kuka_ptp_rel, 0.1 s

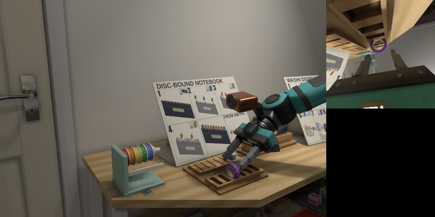R joints -36 2 121 73 40 -101, 524 510 66, 7 82 -57, -100 9 0, 56. Base. Camera 116 1070 371, 78 -58 -22, -59 -81 0

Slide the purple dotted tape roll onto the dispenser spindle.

PTP_REL {A1 0.00, A2 0.37, A3 0.28, A4 0.77, A5 -0.17, A6 -0.99}
